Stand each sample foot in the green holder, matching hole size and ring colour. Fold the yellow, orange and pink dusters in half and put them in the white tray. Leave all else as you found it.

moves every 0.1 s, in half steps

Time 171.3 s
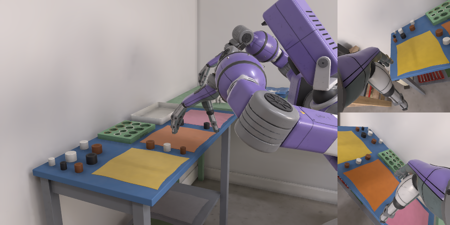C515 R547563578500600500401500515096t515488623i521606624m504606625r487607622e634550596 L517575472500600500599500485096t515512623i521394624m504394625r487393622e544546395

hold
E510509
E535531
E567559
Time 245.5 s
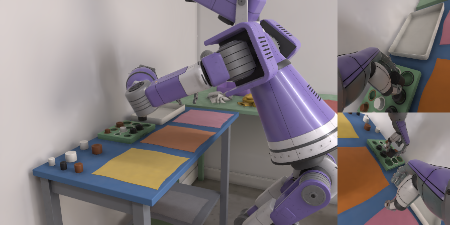C515 R520590612500600500400500496049t515515624i523579625m506579625r490540566e616543633 L468599597500600499540499408033t515478624i523431625m506429625r490457556e477558500

L518518538
L512528521
L504530507
L500520500
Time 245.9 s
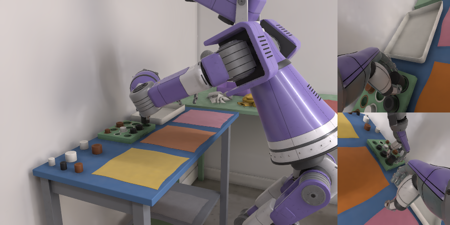C515 R520590612500600500400500496049t515514624i523579625m506579625r490540566e616543633 L470605602500600499540499408033t515478624i523431625m506429625r490457556e480560505

hold
hold
hold
L499504498
L499508498
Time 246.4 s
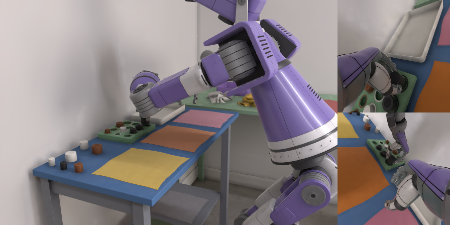C515 R520590612500600500400500496049t515514624i523579625m506579625r490540566e616543633 L470605602500600500540500408033t515478624i523431625m506429625r490457556e480561505

L500512500
L500510500
L502510499
L500510500
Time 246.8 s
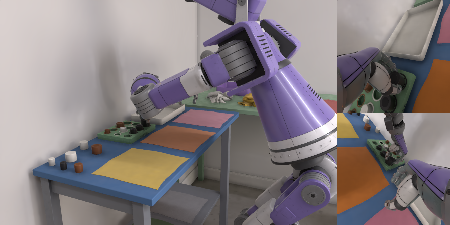C515 R520590612500600500400500496049t515514624i523579625m506579625r490540566e616543633 L471608602500600500540500408033t515478624i523431625m506429625r490457556e481562504

L500510500
L500510500
L500510500
L500508500
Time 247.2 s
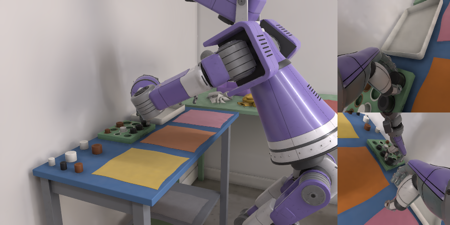C515 R520590612500600500400500496049t515515624i523579625m506579625r490540566e616543633 L470610602500600500540500408033t515478624i523431625m506429625r490457556e481563505

L500506500
L500504500
L500506500
R500500500
L500500500
hold
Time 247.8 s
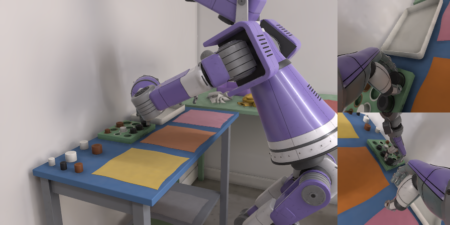C515 R520590612500600500400500496049t515514624i523579625m506579625r490540566e616543633 L470610602500600500540500408032t515478624i523431625m506429625r490457556e481563505

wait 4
Lt500493499i500504499m500504499
Lt500499500i500501500m500501500
Lt500501500i500499500m500499500
Lt500501500i500498500m500498500
Lt500502500i500497500m500498500
Lt500502500i500497500m500497500
Lt500505500i500493500m500495500r500502503
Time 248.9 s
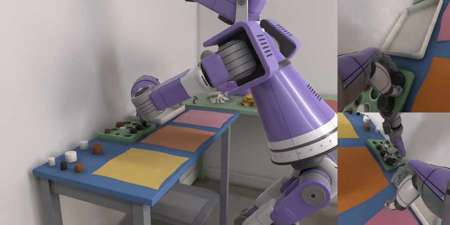C515 R520590612500600500400500496049t515514624i523579625m506579625r490540566e616543633 L470610602500600500540500408038t515481624i524428625m506427625r490457556e481563505

Lt500503500r500501505
Lr500501505
Lr500501506
Lr500501505
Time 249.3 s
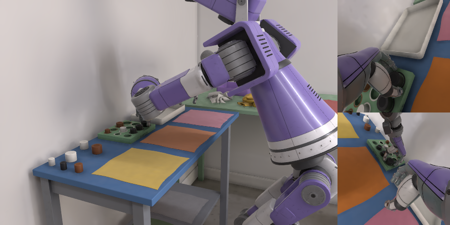C515 R520590612500600500400500496049t515514624i523579625m506579625r490540566e616543633 L470610602500600500540500408046t515484624i524422625m506422625r490458561e481563505

Lr500501504
hold
Lr500501501
hold
L500492500t500504500i500496500m500496500
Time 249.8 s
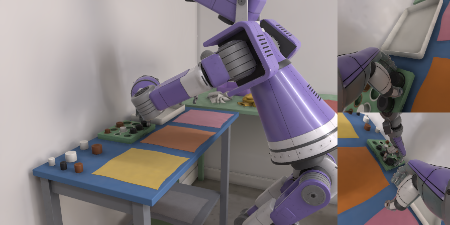C515 R520590612500600500400500496049t515515624i523579625m506579625r490540566e616543633 L470610602500600500540500408047t515484624i524422625m506422625r490460566e481563505

L500478500
L499466498
L498458497
L490458487
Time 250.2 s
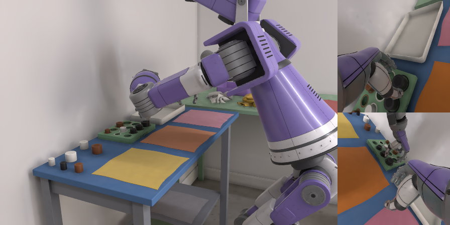C515 R520590612500600500400500496049t515514624i523579625m506579625r490540566e616543633 L470602601500600500540500408054t515488624i524419625m506419625r490460566e480561504

L476464472
L465478458500498500500
L459490448
L454498443500496500500
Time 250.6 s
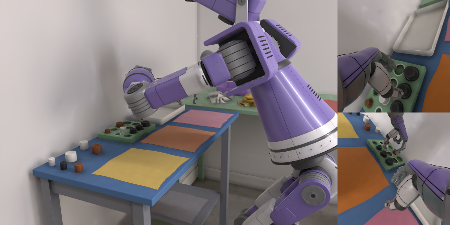C515 R520590612500600500400500496049t515514624i523579625m506579625r490540566e616543633 L463598592500600500541500409054t515488624i524419625m506418625r490460566e476559496

L451500438500494500500e484494442
L446502434e485490439
L444502431499496498500
L444500431499494498500
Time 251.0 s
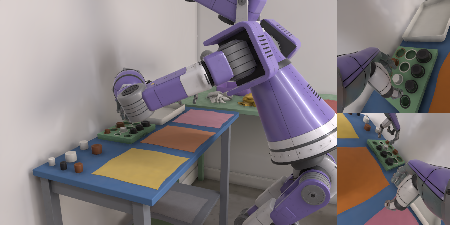C515 R520590612500600500400500496049t515514624i523579625m506579625r490540566e616542633 L451598577500600500545500411054t515488624i524419625m506418625r490460566e473558483

L443500429500494500500
L441500426500494500500
L440500424500494500500
L441502426500494500500
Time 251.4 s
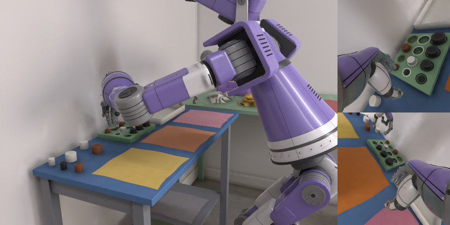C515 R520590612500600500400500496049t515514624i523579625m506579625r490540566e616542633 L439598561500600500549500413054t515488624i524419625m506418625r490460566e473556471

L439502425500494500500
L440500427500494500500e500482453
L443500429498494501500
L442500427498494501500
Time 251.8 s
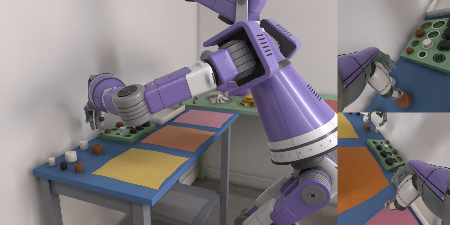C515 R520590612500600500400500496049t515514624i523579625m506579625r490540566e616543633 L426599545499600500553500415054t515488624i524419625m506418625r490460566e473553460

L447500431500494500500
L447500436500494500500
L452500440500496500500
L454500443499496498500
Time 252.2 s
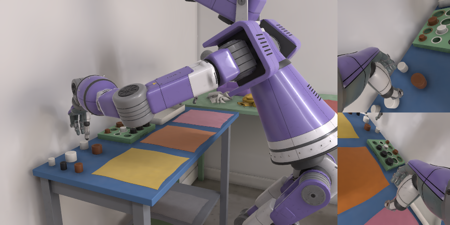C515 R520590612500600500400500496049t515514624i523579625m506579625r490540566e616543633 L415599532500600500555500417054t515488624i524419625m506418625r490460566e475552454

L456500447500496500500
L462504453
L469512460
L475518471
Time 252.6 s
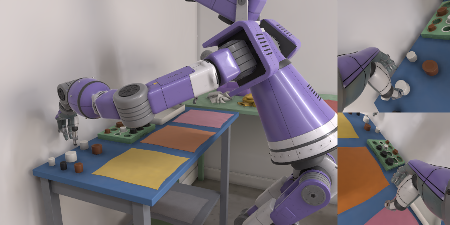C515 R520590612500600500400500496049t515514624i523579625m506579625r490540566e616543633 L408600522500600500557500418054t515488624i524419625m506418625r490460566e475551452

L488528484
L497528495
hold
L501504502
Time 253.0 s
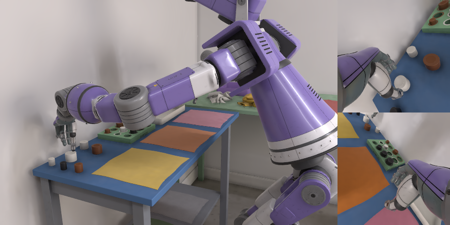C515 R520590612500600500400500496049t515515624i523579625m506579625r490540566e616543633 L407604521500600500557500418054t515488624i524419625m506418625r490460566e475553452

hold
hold
L500518500
L500534500
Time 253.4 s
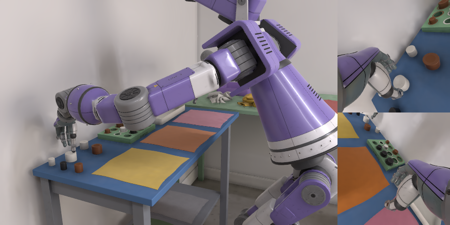C515 R520590612500600500400500496049t515514624i523579625m506579625r490540566e616543633 L407607521500600500557500418054t515488624i524419625m506418625r490460566e476554453

L500542500e501510506
L500536500
L500522500
hold
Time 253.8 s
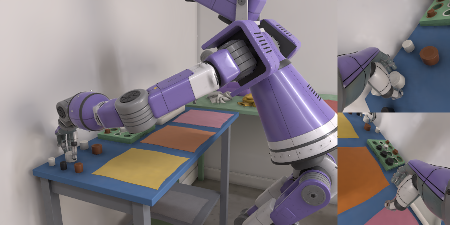C515 R520590612500600500400500496049t515514624i523579625m506579625r490540566e616543633 L407613521500600500557500418054t515488624i524419625m506418625r490460566e476556454

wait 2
Lt500494500i500505500m500505500
hold
Li500505500m500505500
Lt500496500i500505500m500505500
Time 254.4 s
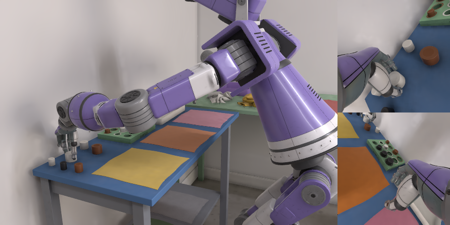C515 R520590612500600500400500496049t515514624i523579625m506579625r490540566e616543633 L407613521500600500557500418044t515483624i524423625m506423625r490460566e476556454

Lt500496500i500505500m500505500
Lt500496500i500505500m500505500
Lt500496500i500505500m500505500
Lt500501500i500505500m500502500
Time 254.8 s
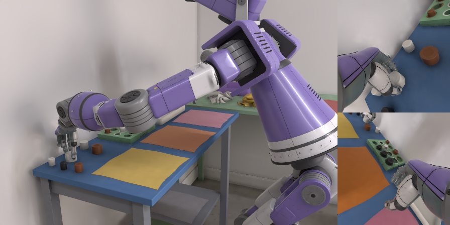C515 R520590612500600500400500496049t515514624i523579625m506579625r490540566e616543633 L407613521500600500557500418036t515479625i524429626m506428626r490460566e476556454

Lt500501500i500506500m500500499
Lt500494499i500502499m500503499
Lt501487498i499503499m500505499r500500498
Lt501489498i499501499m500504499r500500497
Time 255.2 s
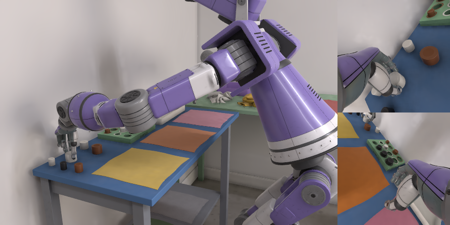C515 R520590612500600500400500496049t515515624i523579625m506579625r490540566e616543633 L407613521500600500557500418034t515479624i524431625m506429625r490460565e476556454

Lt501490498i499503499m500504499
Lt501490498i499504499m500505498r500500497
Lr500500497
hold
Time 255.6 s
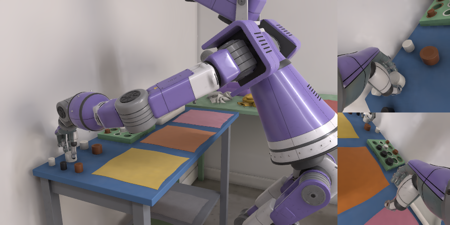C515 R520590612500600500400500496049t515515624i523579625m506579625r490540566e616543633 L407613521500600500557500418033t515478624i523430625m506429625r490460561e476556454

Li500505499m500505499r500499497
L500492500
L500480500
L500466500r500499498
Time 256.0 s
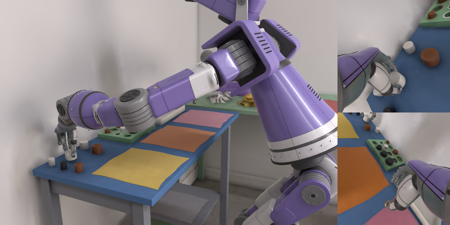C515 R520590612500600500400500496049t515515624i523579625m506579625r490540566e616543633 L407610521500600500557500418033t515478624i524431625m506429625r490459558e476555453

L500458500
L503452505
L509454515t500490498r500499499
L519462531499502498500
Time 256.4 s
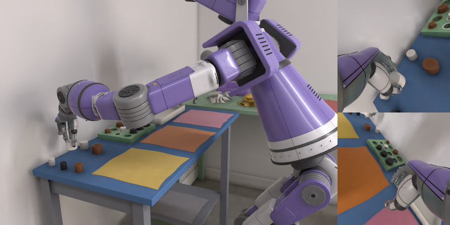C515 R520590612500600500400500496049t515514624i523579625m506579625r490540566e616543633 L408601523500600500557500418033t515478624i524431625m506429625r490458556e475552452

L526476547499504498500
L535492558500504500500
L538498563500504500500
L542500566500506500500e494502525
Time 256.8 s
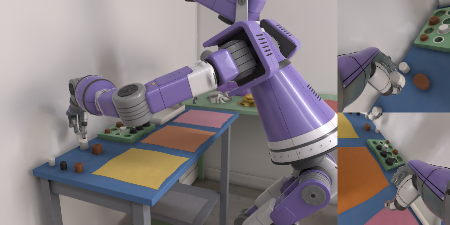C515 R520590612500600500400500496049t515515624i523579625m506579625r490540566e616543633 L416599536500600500554500416033t515478624i524431625m506429625r490457556e474552456

L541498569500506500500
L543498572500506500500
L544500574500506500500
L545500575502506499500
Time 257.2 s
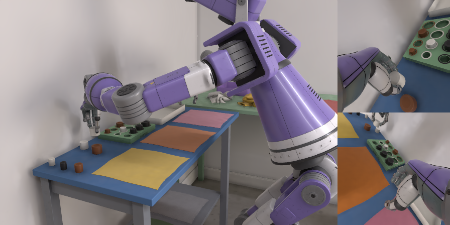C515 R520590612500600500400500496049t515515624i523579625m506579625r490540566e616543633 L425599551500600500550500413033t515478624i524431625m506429625r490457556e472553464

L546500577502506499500
L550500580500506500500m500506498
L549500578501506502500e498502555
L547500579501506502500
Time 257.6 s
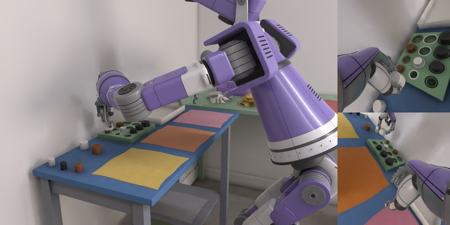C515 R520590612500600500400500496049t515514624i523579625m506579625r490540566e616543633 L435599568500600500546500411033t515478624i524431625m506429625r490457556e472555475

L545498575500506500500
L547500574500506500500m500506498
L546500573500506500500t500489498
L541500569500506500500
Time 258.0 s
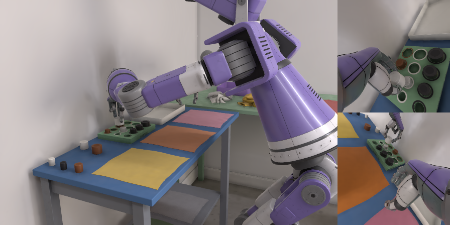C515 R520590612500600500400500496049t515514624i523579625m506579625r490540566e616543633 L445599584500600500542500409033t515478624i524431625m506429625r490457556e473556488

L541498569500506500500i499505499m500507498
L539500565501506502500t501488498
L536500560e513492553
L536500556500504500500
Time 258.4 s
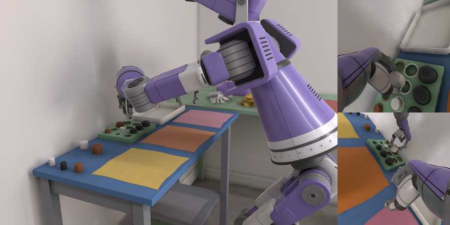C515 R520590612500600500400500496049t515515624i523579625m506579625r490540566e616543633 L453599598500600500539500408033t515478624i524431625m506429625r490457556e476555501

L531500551t501487498i499506499
L529506548t501486497m500508497
L523514538
L517522525
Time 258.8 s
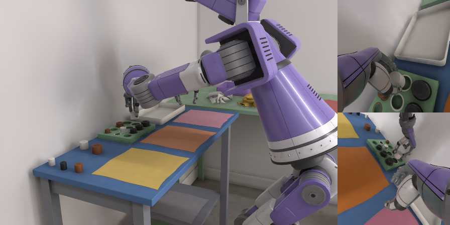C515 R520590612500600500400500496049t515514624i523579625m506579625r490540566e616543633 L458601607500600499538499407033t515478624i524431625m506430625r490457556e480555511

L507530512
L499524503
hold
hold
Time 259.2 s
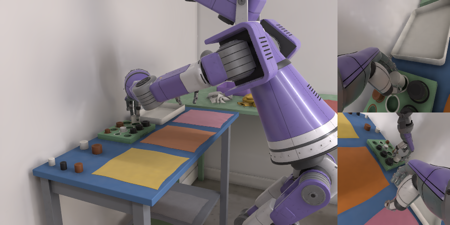C515 R520590612500600500400500496049t515515624i523579625m506579625r490540566e616543633 L459605608500600500538500408033t515478624i524431625m506430625r490457556e482557512

hold
L502502499
L502508499
L500510500
L500510500
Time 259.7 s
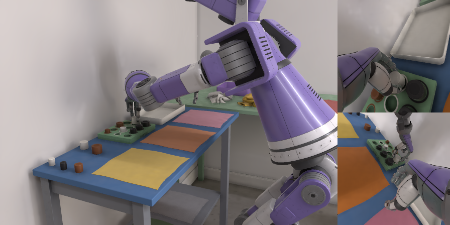C515 R520590612500600500400500496049t515515624i523579625m506579625r490540566e616543633 L459606608500600500538500408033t515478624i524431625m506430625r490457556e482557512

L500510500
L500510500
L500510500
L500510500
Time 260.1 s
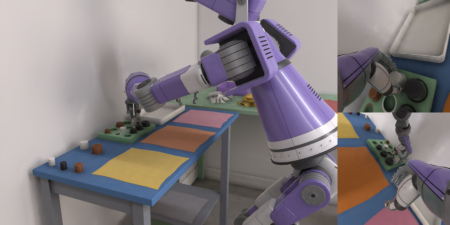C515 R520590612500600500400500496049t515514624i523579625m506579625r490540566e616543633 L459609608500600500538500408033t515478624i524431625m506430625r490457556e483558512

L500510500
L500508500
L500506500
L500506500
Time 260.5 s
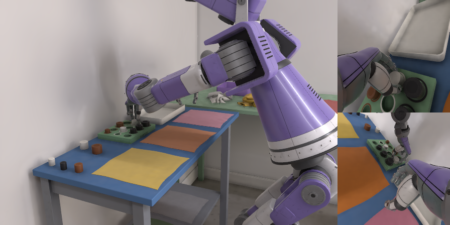C515 R520590612500600500400500496049t515515624i523579625m506579625r490540566e616543633 L459610608500600500538500408033t515478624i524431625m506430625r490457556e483559512

hold
L500506500
L500500500
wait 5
Lt501493499i500503499m500504499
Lt500499500i500501500m500501500
Lt500501500i500499500m500499500
Lt500501500i500498500m500498500
Lt500502500i500497500m500498500
Lt500503500i500497500m500497500
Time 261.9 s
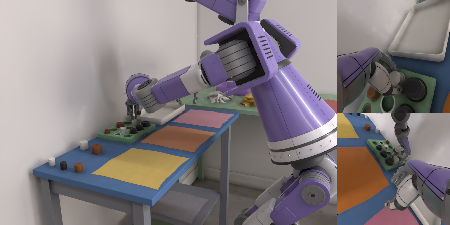C515 R520590612500600500400500496049t515515624i523579625m506579625r490540566e616543633 L459610608500600500538500408038t515481625i524428625m506427625r490457556e483559512

Lt500505500i500494500m500495500r500501504
Lt500503500r500501505
Lr500501505
Lr500501505
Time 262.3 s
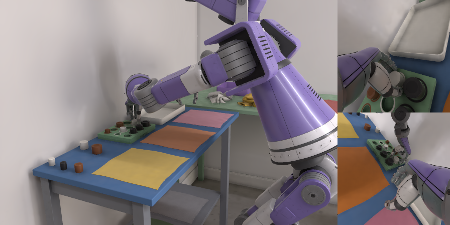C515 R520590612500600500400500496049t515515624i523579625m506579625r490540566e616543633 L459610608500600500538500408046t515484625i524423625m506423625r490459561e483559512

Lr500501505
hold
hold
L500486500i500499500m500499501
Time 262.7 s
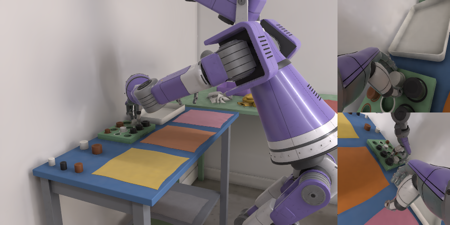C515 R520590612500600500400500496049t515514624i523579625m506579625r490540566e616543633 L459610608500600500538500408047t515485625i524423625m506423625r490459566e483559512

L500470500
L498456497m500499500
L495454491
L479460477
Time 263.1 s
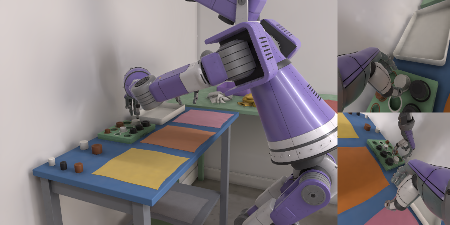C515 R520590612500600500400500496049t515514624i523579625m506579625r490540566e616543633 L458601606500600500538500408048t515485625i524422625m506422625r490459566e481556511

L467474461500502500500
L457488449
L453496442
L449502438
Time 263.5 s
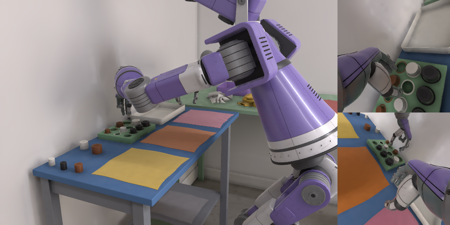C515 R520590612500600500400500496049t515514624i523579625m506579625r490540566e616542633 L449599595499600500537500407048t515485625i524422625m506421625r490459566e477555502

L446500434501502497500e480496444
L442500430e480492444
L443500432
L441500428
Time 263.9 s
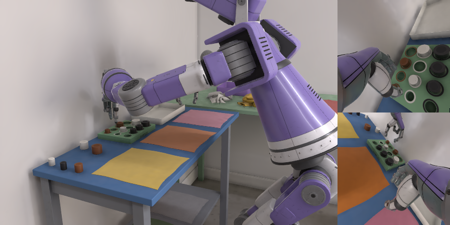C515 R520590612500600500400500496049t515514624i523579625m506579625r490540566e616543633 L436599580500600500536500407048t515485625i524422625m506421625r490459566e473555490

L444500431500502500500
L443500432
L443502432
L447502436
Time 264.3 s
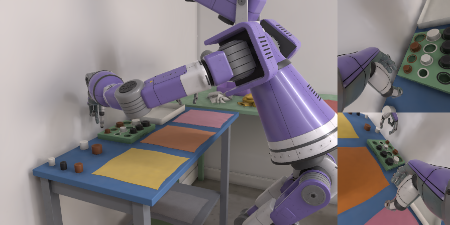C515 R520590612500600500400500496049t515515624i523579625m506579625r490540566e616543633 L424599565500600501536501407048t515485625i524422625m506421625r490459566e472554481

L451500438
L454500443500502500500
L457502449
L462508455
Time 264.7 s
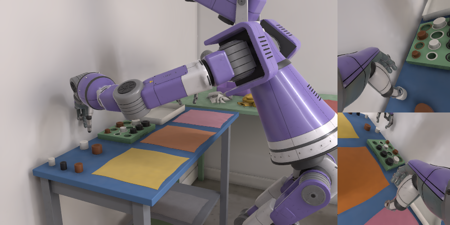C515 R520590612500600500400500496049t515514624i523579625m506579625r490540566e616543633 L415599553500600501535501406048t515485625i524422625m506421625r490459566e471553476

L469516465
L483526480
L493530492e501502502
L499520498e501500502
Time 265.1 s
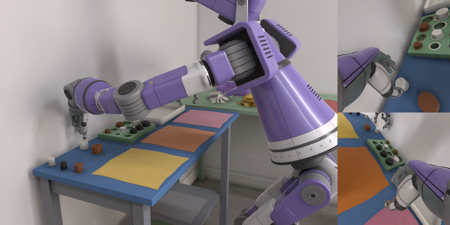C515 R520590612500600500400500496049t515514624i523579625m506579625r490540566e616543633 L412604550500600501535500406048t515485625i524422625m506421625r490459566e472554476

hold
hold
hold
L500516500
L500532500
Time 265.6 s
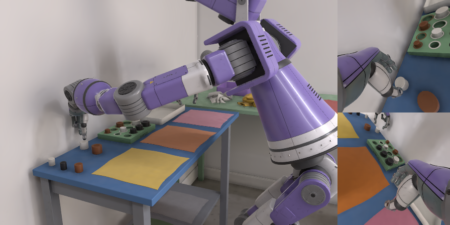C515 R520590612500600500400500496049t515515624i523579625m506579625r490540566e616542633 L412605549500600501535501406048t515485625i524422625m506421625r490459566e472554476

L500542500
L501536502
L500524500
hold
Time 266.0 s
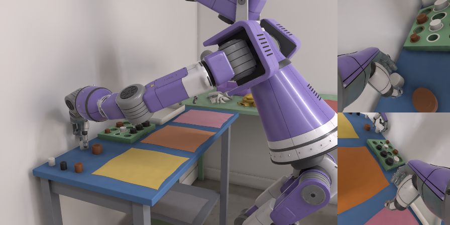C515 R520590612500600500400500496049t515515624i523579625m506579625r490540566e616542633 L412613549500600501535500406048t515485625i524422625m506421625r490459566e473557478

hold
hold
Lt500495500i500505500m500505500
hold
Lt500495500i500505500m500505500
